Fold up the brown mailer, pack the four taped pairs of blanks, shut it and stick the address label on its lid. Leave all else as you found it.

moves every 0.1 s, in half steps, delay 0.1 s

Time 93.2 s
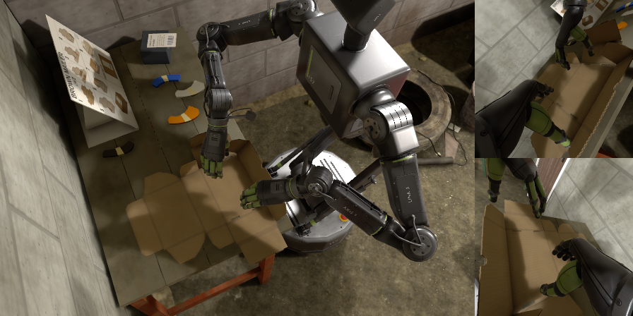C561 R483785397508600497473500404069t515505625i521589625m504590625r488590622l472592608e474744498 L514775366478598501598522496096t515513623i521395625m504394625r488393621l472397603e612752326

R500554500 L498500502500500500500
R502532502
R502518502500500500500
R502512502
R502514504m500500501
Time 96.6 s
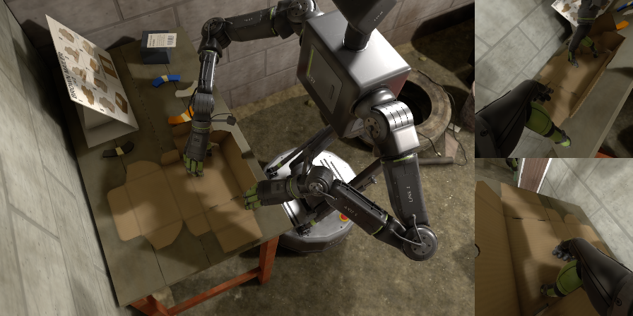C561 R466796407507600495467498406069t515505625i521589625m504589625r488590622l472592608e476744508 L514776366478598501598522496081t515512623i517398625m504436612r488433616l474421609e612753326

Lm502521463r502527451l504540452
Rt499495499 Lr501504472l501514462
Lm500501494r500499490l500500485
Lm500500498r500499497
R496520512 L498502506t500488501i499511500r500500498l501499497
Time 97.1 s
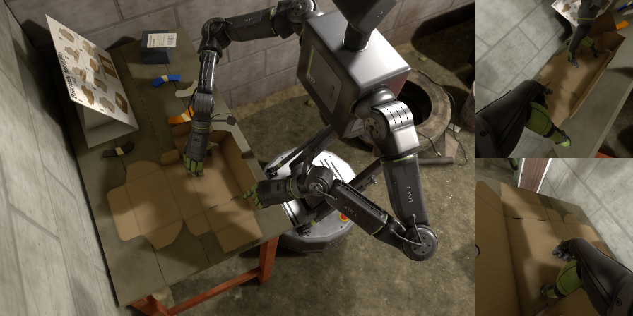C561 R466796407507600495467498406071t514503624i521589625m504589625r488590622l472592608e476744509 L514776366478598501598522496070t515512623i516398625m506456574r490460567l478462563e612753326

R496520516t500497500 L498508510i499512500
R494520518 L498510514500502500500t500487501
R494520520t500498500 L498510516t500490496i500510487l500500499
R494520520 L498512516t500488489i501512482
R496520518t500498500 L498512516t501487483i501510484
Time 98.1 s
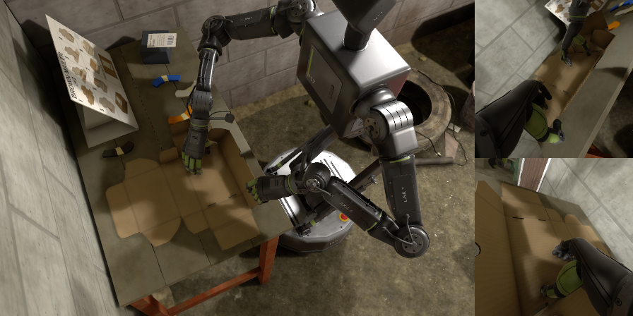C561 R464796409507600495467498406071t514504624i521589625m504590625r488590622l472592608e476743510 L514782373479598502598521494028t516483608i516425607m506456574r490460565l478461560e610760331

R506526500t501498500 L498512516t501500499i500498501m500500501r500500501
R506526500 L498512514500502500500m500500501l501500501
Rt502501500m500503502 L498512512
Rt502503501m500505502 L498512512t500500499
L498512514500502500500
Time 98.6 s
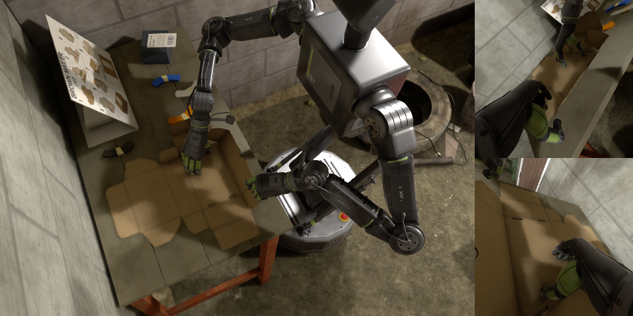C561 R464796408506600495466497406073t514500624i521589625m503586625r488590622l472592608e476744509 L514785377479598502597521493029t517483607i516423608m506456574r490460566l479461560e609763334

Rt503505501m501506502 L498512514
Rm501507502 L498510514
Rt504506501 L500508510
Rt504506501m501508502
Rt504507501
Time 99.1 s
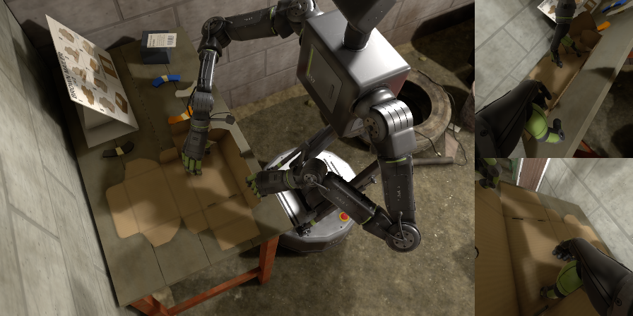C561 R464796408506600495466498406072t514501624i521589625m504588625r488590622l472592608e476744509 L514788380479598502597521492028t516483607i516423608m506456574r490460566l479461560e609766336

Rm502508502
Rt504507500
Rt503503500i500499500m501505501
Rt501505500i500497500m500499500
Rt500506500 L498502496
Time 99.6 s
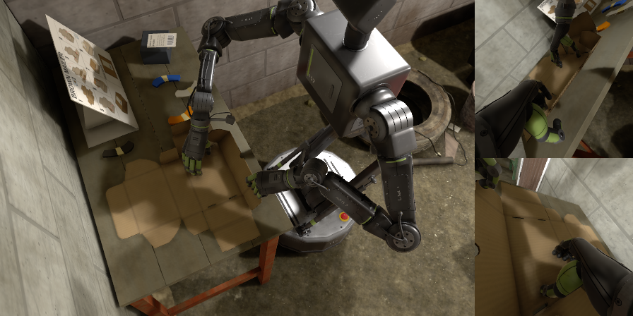C561 R464796408506600495466498406070t515503624i521588625m504590625r488590622l472592608e476744509 L514788379479598502597521492028t516483607i516423608m506456574r490460566l479461560e609766336

Rt500504500
Ri500500501m500499501
Rt501504500i500501500
Rt501503501
Ri500501500m500500501 L494504496
Rt501502501 L470524480500502500500
Ri500501500 L446540464500506500500
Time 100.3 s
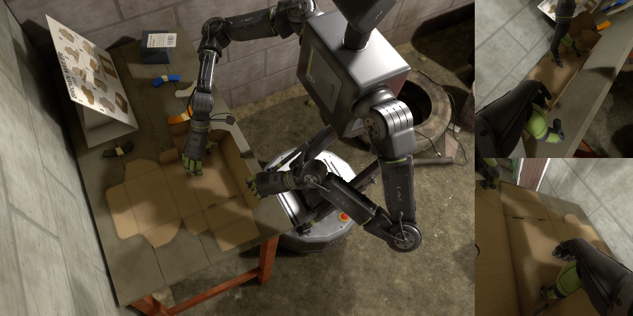C561 R465796408507600496466499406071t514503624i521588625m504589624r488590622l472592608e476744509 L513789378479598502597522492028t516483607i516423608m506456574r490460566l479461560e609766335

L438514465500516500500
Rt501504500 L442476476500526500500
Ri500499500m500500501 L448464488500532500500
L452470500500536500500
Rt501503500 L454478514502538502500
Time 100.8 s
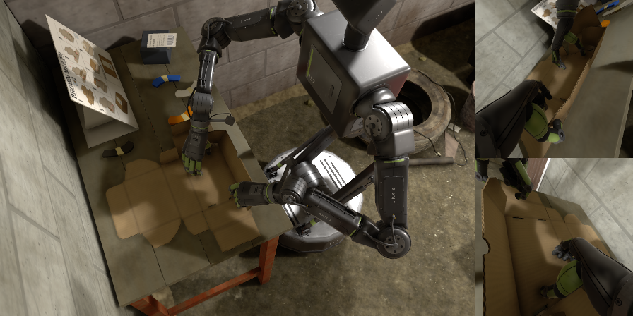C561 R465797408507600496466499406071t514502624i521588625m504589624r488590622l472592608e476744509 L498788372480598506594521472029t517483607i516423608m506456574r490460566l479461560e595760329

Ri500501500 L454484528502538504500t499500500
L458490544504536506500
L464496556504536506500
Rt501502501 L473502560506534508500
L485506560508534508500
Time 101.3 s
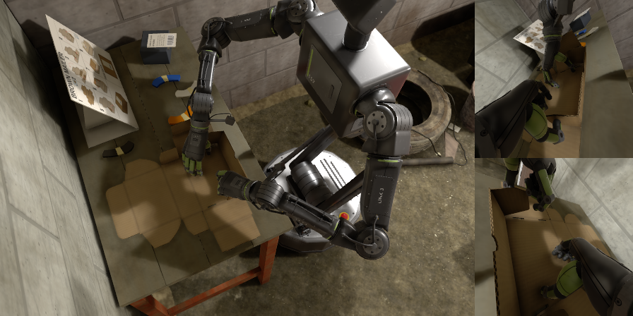C561 R465797408507600496466499406071t514502624i521589625m504589624r488590622l472592608e476744509 L487785382479597516577526442029t515484607i516423608m506456574r490460566l479461560e580761330

L503510560510532510500
L518512556510526512500
L526516544508520508500t501499500
Rt501504500i500499500 L520514526506514504500
L492498488
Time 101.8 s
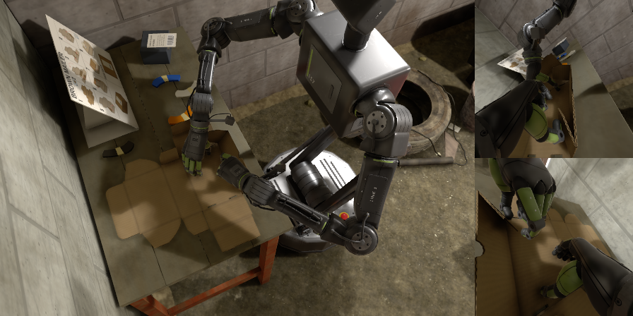C561 R464797407507600496466499406071t514502624i521589625m504589624r488590622l472592608e476744508 L489788396477593529558537427029t515483607i516423608m506456574r490460566l479461560e580764334

L466484452500502500500
L467486426498502498500
Rt501503501 L475496416496504496500
Ri500501500 L471496414492506494500
Rt501502501 L465494416490506492500t500501500
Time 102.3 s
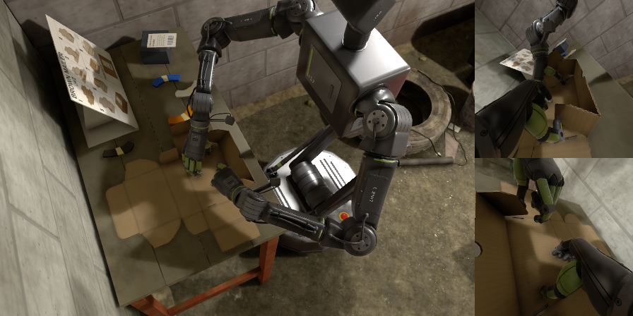C561 R465797408507600496466499406071t514502624i521588625m504589624r488590622l472592608e476744509 L483787380480594529556535425028t516483607i516423608m506456574r490460566l479461560e575759331

L481496424488506492500
L505500432488506494500
R506524510502500498500t501505500i500499500 L523506434490506494500
Rt501506500i500498500m500500501 L531512432492506494500
Rt501506500 L535520430492508494500
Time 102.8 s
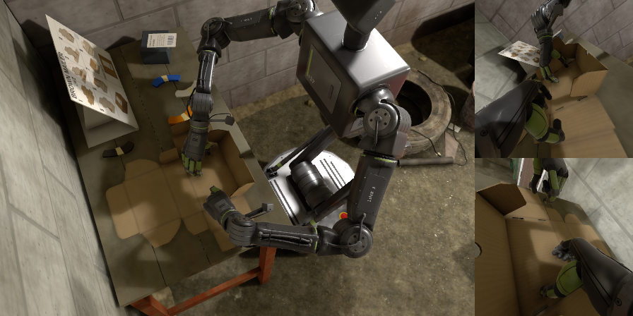C561 R465797408507600497466499406071t514502624i521588625m504589624r488590622l472592608e476744508 L483787360487597521553525419029t516483607i516423608m506456574r490460566l479461560e573754328

L539528428492508496500
Rt501504501i500501500 L543534426492508496500
Rt501503501 L543538428492508494500
L526536454e510494494
Rt501502500 L508530486
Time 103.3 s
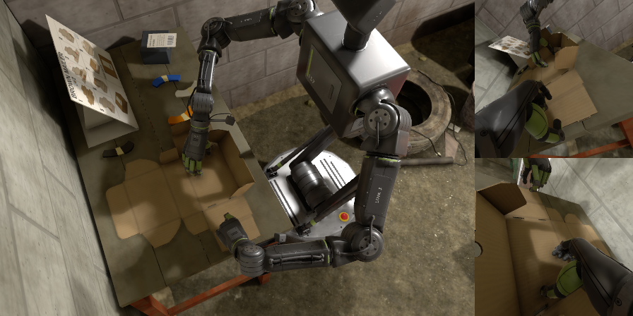C561 R465797408507600497466499406071t514503624i521588625m504589624r488590622l472592608e476744508 L493796340492599515548517414029t516483607i516423608m506456574r490460566l479461560e578752325

Ri500501500m500500502 L500520502
L498514508
L496508512
L494508518
L492508518
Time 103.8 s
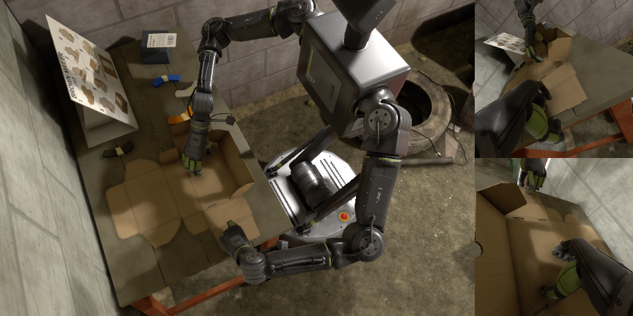C561 R465797408506600496466498406071t514503624i521589625m503589624r488590622l472592608e476744509 L493799340492599514548516414029t516484607i516423608m506456574r490460566l479461560e577753326

L492508518t500499500
hold
hold
hold
R504528508 L498506510
R504530508t501502501 L496506512
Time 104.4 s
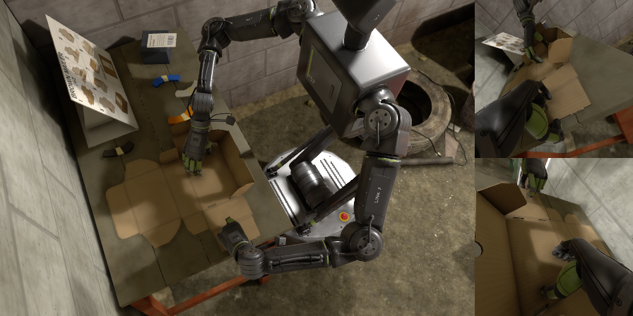C561 R465797408506600496466498406071t514502624i521589625m503589624r488590622l472592608e476744509 L492800342493599514548515413028t516483607i516423608m506456574r490460566l479461560e577753326

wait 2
Rm501501501
Rt501504500i500499500
Rt501506500i500498500m501500501 L496506510
L496500512t501499499
L496492514
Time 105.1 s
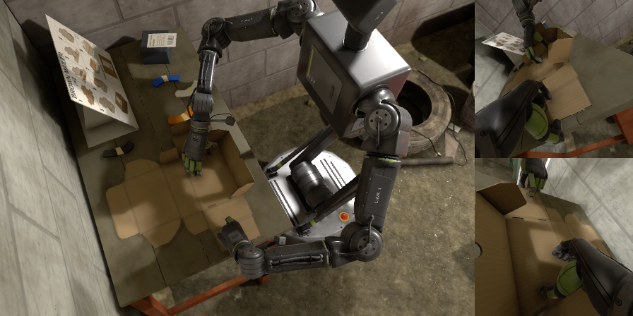C561 R465797407506600496466499406071t514502624i521587625m504588624r488590622l472592608e476744508 L492799342493599513548515414030t516484607i516423608m506456574r490460566l479461560e577753326

Rt501505501i500501500 L496484512508500504500t501498499
Rt501504501m500501502 L494474512516500508500
L494470512522500512500
L494466514524500514500t500497498
Rt502505501i500501500 L492464518524500512500t499496498
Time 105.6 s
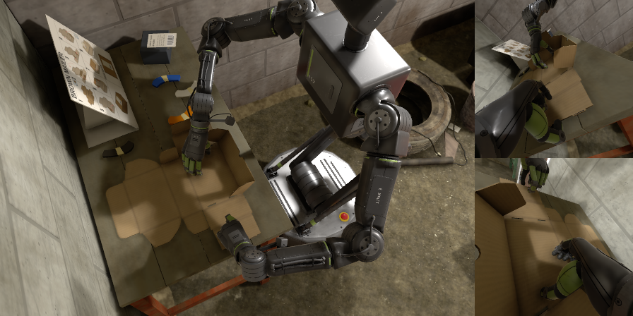C561 R464797408506600496466499406072t513500624i521588625m503586624r488590622l472592608e476744509 L492794344486596525546528416030t517485607i516423608m506456574r490460566l479461560e579754326

L490462524522500510500
Rt502506501 L486464534514500506500
Rt502509501i500499500m501503502 L480466544504502502500
Rt502510501 L474476556494502496500t499498499
R508530506t502511501i500498500 L471488562486500490500
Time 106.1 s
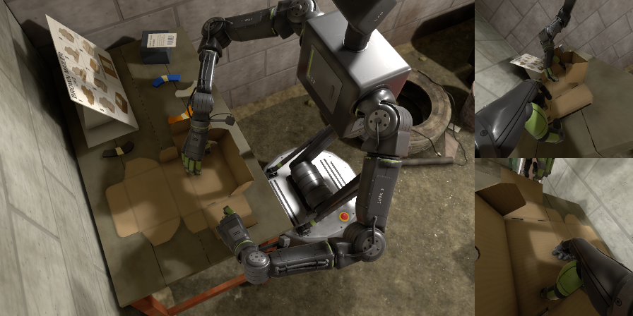C561 R464797408506600496466499406073t513499624i521588625m503585624r488590622l472592608e476744509 L489783350481592534544539420027t517481606i516423608m506456574r490460566l479461560e577754326

L469502564482500488500e468490504
Rt503509501i500499500 L469512560482502490500t499502501e464492506
Rt502508501 L472524554482500490500t499504501
Rt502506501i500501500 L478528546484500490500t499506502
L486518530
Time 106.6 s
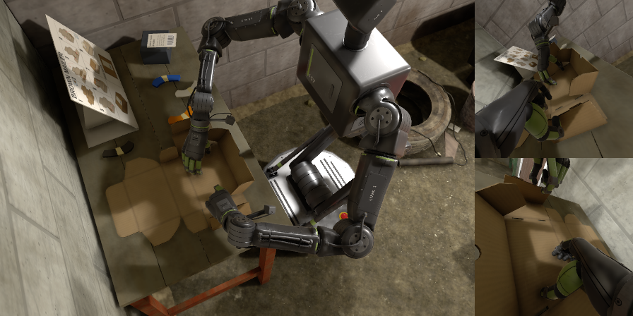C561 R464797408506600496466499406071t513500624i521586625m503586624r488590622l472592608e476744509 L483785365491598518547520414027t516481606i516423608m506456574r490460566l479461560e568752328

Rt502506501i500502500m501503502 L494504510498500500500t500503501
hold
Rt502507501 Lt500501500
Rt502509501i500499500m501503502
Rt502510501 Lt500499500
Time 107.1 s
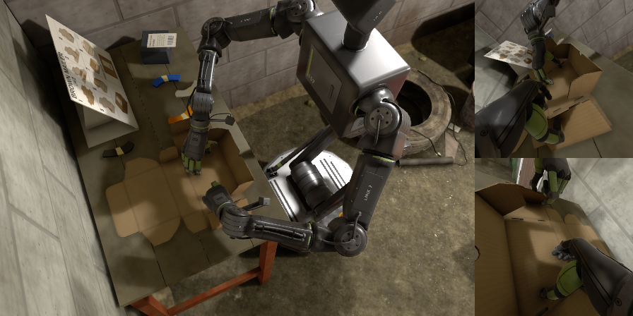C561 R464797408506600496466499406073t513499624i521588625m503585624r488590622l472592608e476744509 L481786367491598515548518414030t515485607i516423608m506456574r490460566l479461560e567752329

L500500502t500499499
L502500504
Lt501499499
Rt502509501
hold
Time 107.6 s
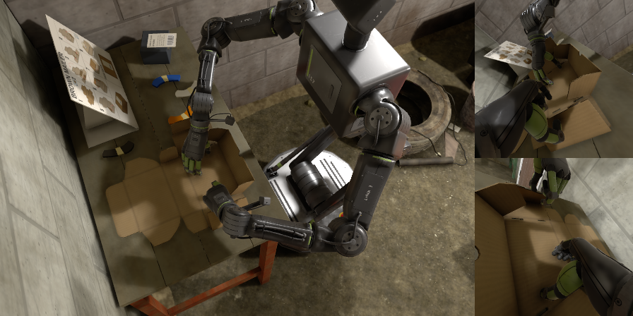C561 R464797408506600496466499406072t513499624i521587625m503585624r488590622l472592608e476744509 L482786367491598516548518414029t515483607i516423608m506456574r490460566l479461560e567752329

hold
L482484474504500502500
L464470446506500502500
Rt502508501 L449478432504498502500
L439498433
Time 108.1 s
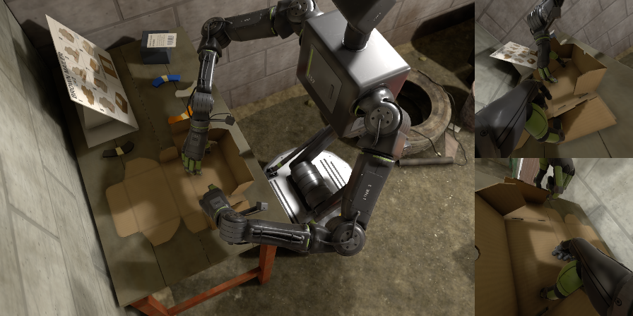C561 R464797408506600496466499406072t513499624i521587625m503586624r488590622l472592608e476744509 L477782359490598518547521414029t516483607i516423608m506456574r490460566l479461560e562750329

L446514450498498500500
Ri500501500 L462526472496498498500
L476554496494498496500
L482576512492500498500
L492568512494500498500
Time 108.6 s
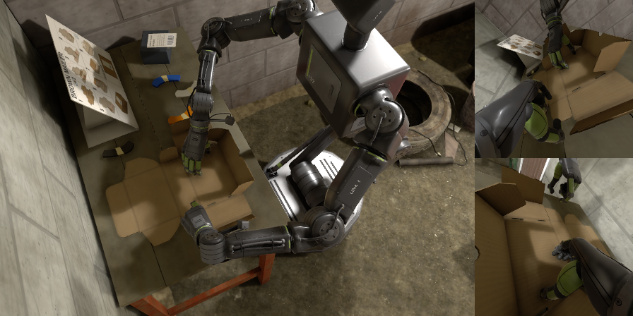C561 R464797408506600496466499406072t513499624i521587625m503585624r488590622l472592608e476744509 L466791351492598516549518415028t516483606i516423608m506456574r490460566l479461560e550749336

L496540506
Rt502509501 L500522502
Ri500499500 L500516502
L496508508
L494506514
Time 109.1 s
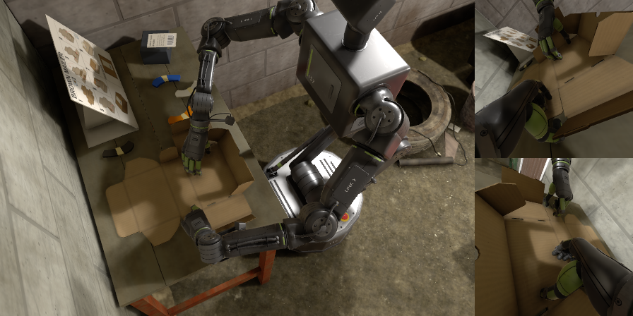C561 R464797408506600496466499406072t513499624i521587625m503586624r488590622l472592608e476744509 L465800352492599514550516415028t517483606i516423608m506456574r490460566l479461560e549751339

L494506516
L494506512
L498506508t500501501
Rt502508501
hold
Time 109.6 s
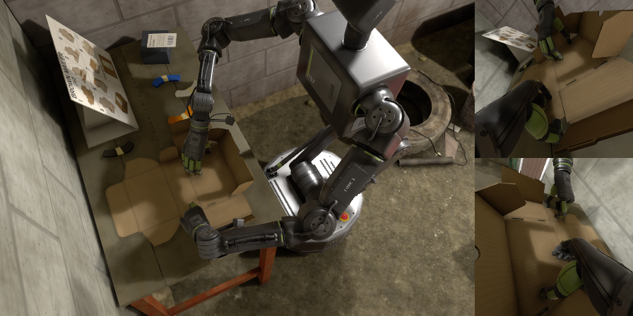C561 R464797408506600497466499406072t513499624i521587625m503585623r488590622l472592608e476744509 L463799355492599514549516415029t516484607i516423608m506456574r490460566l479461560e548751339

Ri500501500
L500506504
L498500506t500499500
L498494508
L498484508508500504500t500499499
L498476508516500508500t500498499e508498492
Rt502509501i500499500 L498470508520500512500t500497498e510500492
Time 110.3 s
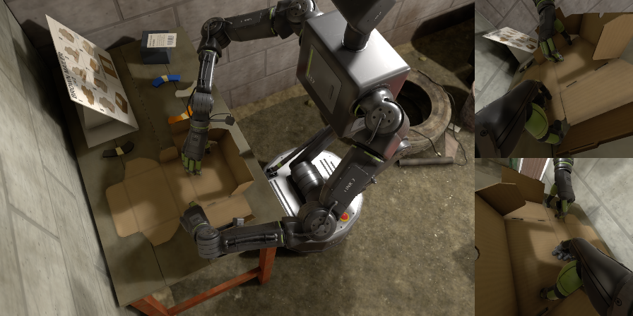C561 R464797408506600496466499406073t513498624i521587625m503585623r488590622l472592608e476744509 L463798355491598517549519415031t516485608i516423608m506456574r490460566l479461560e550751338

L496466510524500514500
L494462516524500514500t500496498
L492462524520502512500
L488464534514502506500t500497498
Rt502509501i501500500 L484468542
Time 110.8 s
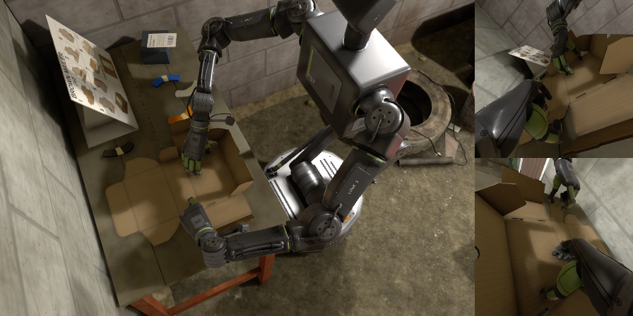C561 R464797408506600496466499406073t513498624i521587625m503585623r488590622l472592608e476744509 L462788358480592534546540421028t515483606i516423608m506456574r490460566l479461560e551752338

L478478552494500496500
Rt502508501 L474488558484500490500
L474500558480502488500t501502501
Ri500501500 L476508552482502490500t501503501
L486510532490500494500t501504501
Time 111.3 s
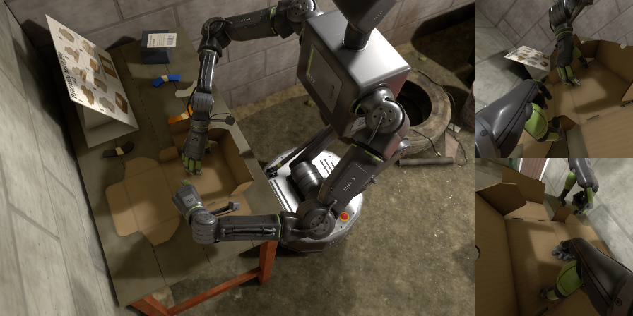C561 R464797408506600496466499406072t513499624i521587625m503585623r488590622l472592608e476744509 L456782371486596524547528417025t516479605i516423608m506456574r490460566l479461560e544749341

Rt502507501 Lt500505501
Lt500505501
Lt500506501
Rt502508501 L500506500502498500500
Ri500499500 L488512504508490504500
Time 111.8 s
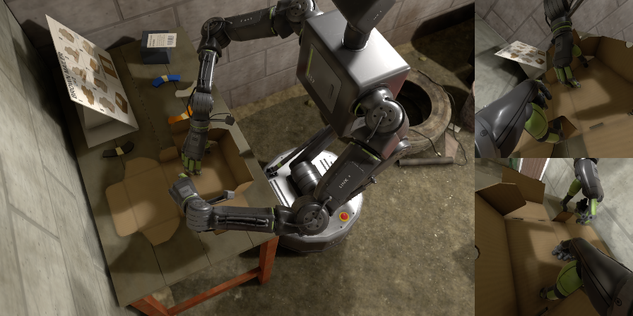C561 R464797408506600497466499406073t514498624i521588625m503585623r488590622l472592608e476744509 L455784373488597522548525416030t516484607i516423608m506456574r490460566l479461560e544749342

L480522510516480510500
L476524516518474512500
L474520522514472512500
L474522524508474508500t500500499
L478526520502478502500t500499499
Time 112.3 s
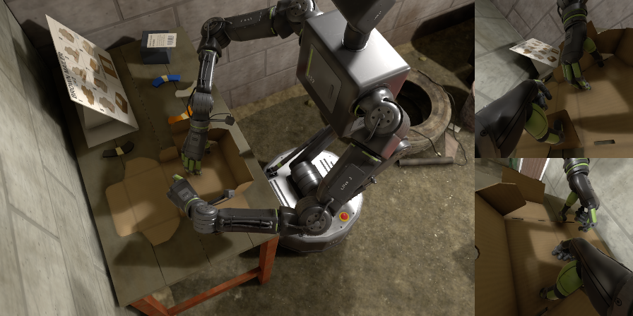C561 R464797408506600496466499406073t514498624i521588625m503585623r488590622l472592608e476744509 L449789377474592529561539431031t516485607i516423608m506456574r490460566l479461560e548758345

L486526516498488498500
L494522510496496496500
L498518506494498496500t499500499
Rt501508501 L500506502496500496500e494490496
L506468494498504498500
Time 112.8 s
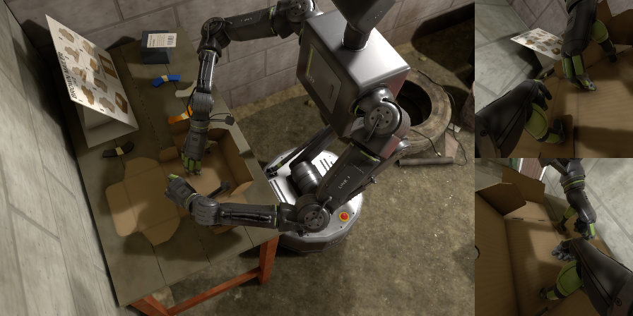C561 R464797408506600496466499406073t514499624i521588625m503585623r488590622l472592608e476744509 L446795380475594524568535436029t516483607i516423608m506456574r490460566l479461560e547758347

L512434482498506498500
Ri500501500 L516430474494496494500
L514442470490484488500t501500500
Rt502507501 L510454468488478484500
Rt502508501 L508460466488476484500
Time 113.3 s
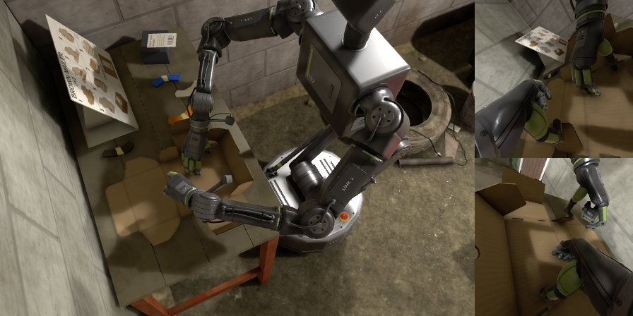C561 R464797408506600496466499406073t513499624i521588625m503585623r488590622l472592608e476744509 L449781375480596518573527438029t516483607i516423608m506456574r490460566l479461560e548750339

L506464466488474486500
Rt502509501i500499500 L506470472492476488500
L504482482496484494500
hold
hold
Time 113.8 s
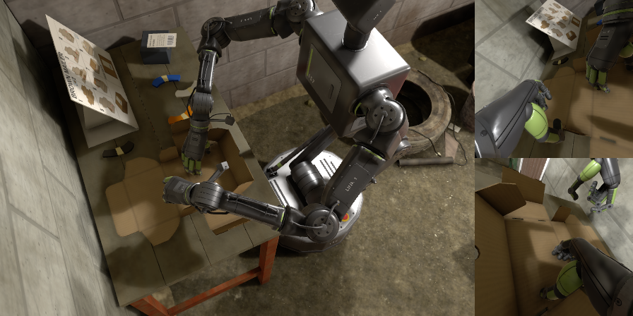C561 R464797408506600496466499406073t513499624i521588625m503585623r488590622l472592608e476744509 L451774367487599507586515452029t516483607i516423608m506456574r490460566l479461560e549744335

hold
Lt500501501i500498501m500500501
Lt501510509i500489504m499496512r500501505l500501501
Lt501525513i501467506m498473535r498491529l500501515
Lt500539507i503458501m498436538r496456547l497481540
Lt498542492i505462494m499422520r495423537l492438539
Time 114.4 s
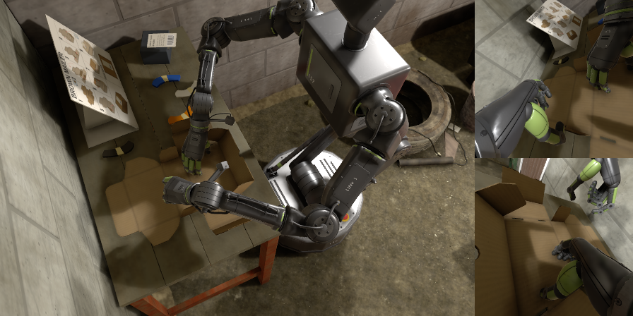C561 R464797408506600496466499406073t513499624i521588625m503585623r488590622l472592608e476744509 L451774367487599507586515451063t518500618i516400615m505444600r490458585l479463569e549744335

Lt496529488m500443501r499419508l488417509
Lt498514490i502491495r501456494l493437487
Lm500489495r502484493l498470480
Lt501502497m500494497r501493495l501490491
R510524506t502508501 L500498498506496496500
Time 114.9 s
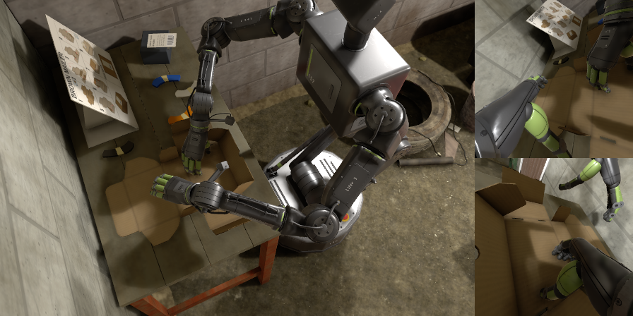C561 R464797408506600496466499406073t514499624i521588625m503585623r488590622l472592608e476744509 L451774367487599507586515451096t515535607i521371607m504372609r487375608l469378587e549744335

R510512506 L498494498516488490500l500498498
R510498504t502505501i500502501m501504502r500501500l500501500 L498492496524482488500
R510482502502502496500t501496501i500509501m501510502r500507501l500506498 L502492496528480486500
R510476502t500486499i499512500m501513500r500514500l500509496 L504492496528480486500
R506480500t500485498i499512499m500516500r500511500l500511495 L504490496526480486500
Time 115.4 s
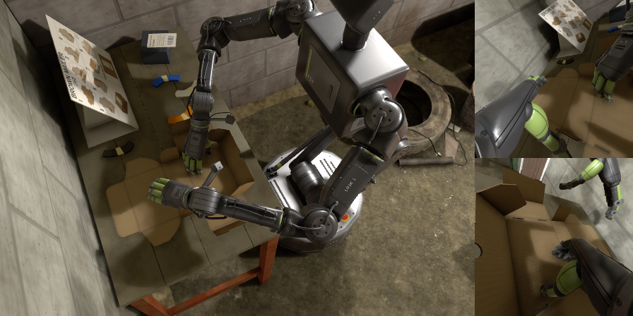C561 R465795408508600497465500406078t515500625i521594626m504593626r488594622l472595607e476742509 L451773367495597525593513466096t515536606i521371607m504370608r487370604l469375583e548745335

Rr500509499 L504492498526480486500
Ri500506499r500505500 L504496498526480486500
R506498496498494500500 L504496498528480486500
R514498486498482502500 L504496496526480488500
R520500478498472502500 L504498496526480488500e506504496
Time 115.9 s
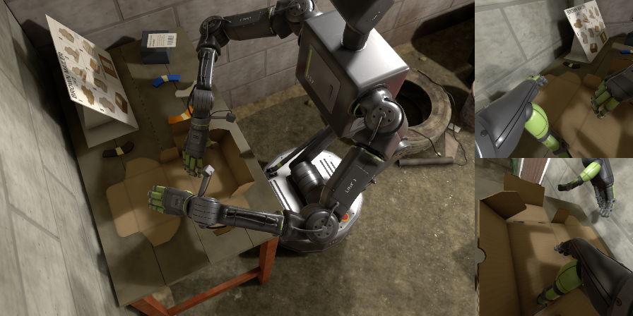C561 R466793408508600497468500405096t515488623i521604625m504606625r487607622l473603603e475742508 L452771367500587549599507487096t515536606i521371607m504370608r487370604l469375583e549747336

R520498476498468502500 L506498498526480486500
R520498476498468502500e492492474 L506498498526480486500
R520498478498470500500 L506498498528480486500
R522498476498470500500 L508500498528480486500
R520498476498468502500 L508500500526480486500
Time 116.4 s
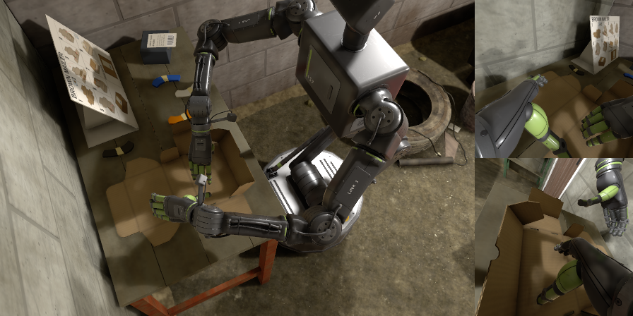C561 R472793401508600498497498400096t515488623i521604625m504606625r487607622l473603603e474741501 L452770367500572569600494507096t515536606i521371607m504370608r487370604l469375583e552749335

R516504482498476502500 L508500502526480486500
R508514494498490500500 L510502502526480488500
R504520502 L510502502526480488500
R502518502500500500500 L510500502528480486500
R502516502 L510502502528480486500
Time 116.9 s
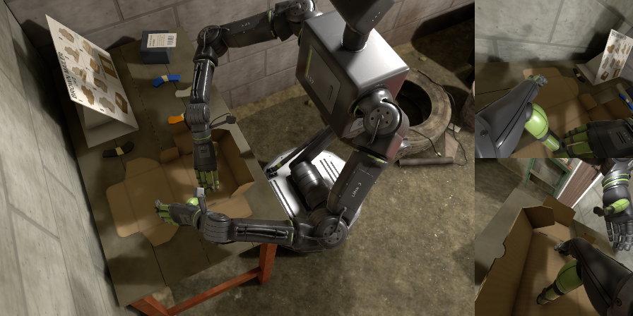C561 R474796398507600497511497401096t515488623i521604625m504606625r487607622l473603603e474743498 L454770367493553585595478522096t515536606i521371607m504370608r487370604l469375583e557753335

R502518502 L512502502526482486500
R502522504 L518522506520486490500
R502524504 L528562512
R500526504504502498500 L526566512
R496526504504506498500 L514534506500500500500
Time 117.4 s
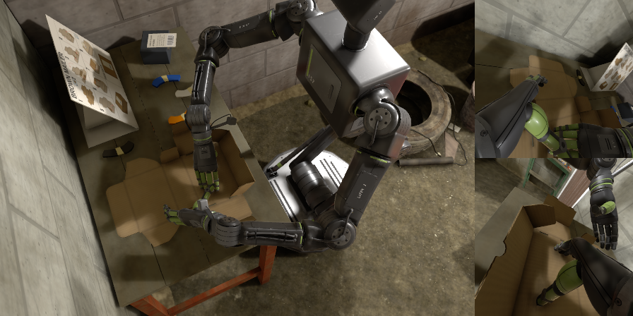C561 R474797397507600496511495401096t515486622i521604625m504605625r487607622l473603603e474744498 L459779370486538591590466528096t515536606i521371607m504370608r487370604l469375583e565761336

R496528504504506498500t499503501m500502501 L502506502
Rm498503501
Rt499505501
Rt499505502m497504501
Rt499506502m496505501
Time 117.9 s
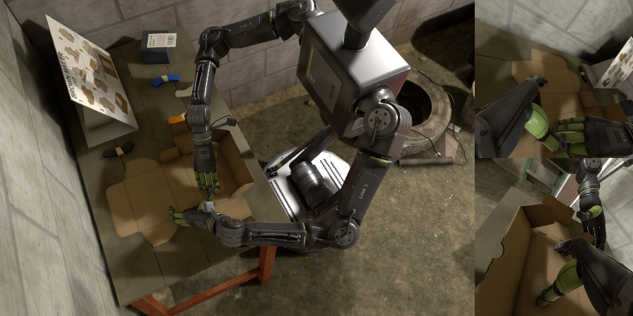C561 R474797397507600495509495401096t515485622i521604625m506604625r487607622l473603603e474744498 L460781370486538591590466528096t515536606i521371607m504370608r487370604l469375583e565761336

Rt500507502
Rm496505501
Rt500506502 L498500498
Rm496504500
R500528506504502498500t500506502m496504500
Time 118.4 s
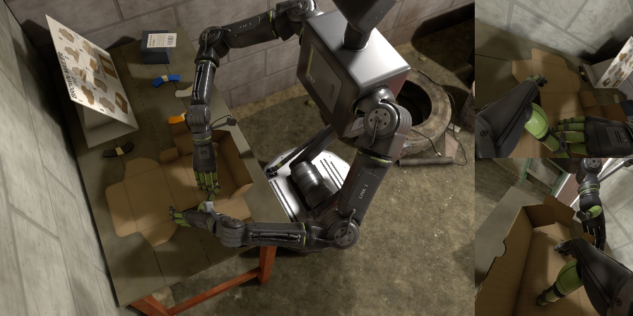C561 R473797397507600495509495401096t515487623i521604625m504606626r487607622l472603603e474744498 L460781370486538591590466528096t515536606i521371607m504370608r487370604l469375583e565761336

Rt500506502
hold
L500498500
R502532506m499500501 L506498500500502500500
R502536506506500498500 L514498500500504500500
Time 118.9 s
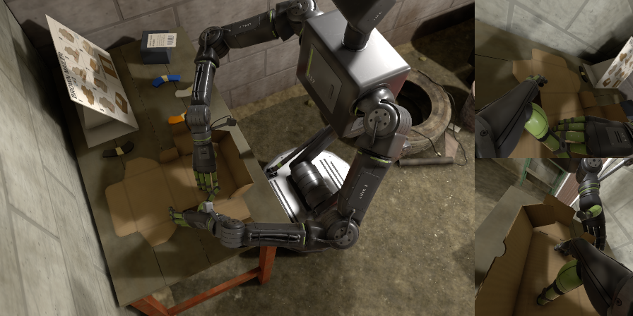C561 R473797397506600496508495400096t515487623i521604625m502609625r487607622l472603603e474744497 L460780370486538591590466528096t515536606i521371607m504370608r487370604l469375583e565761336

Rt500507502m500499501 L520498502
R502536508m500498501 L520496506
L518492508r500502502
Rt499508502 L518488510500500502500r499504504
Rm500497502 L520486510r498506506
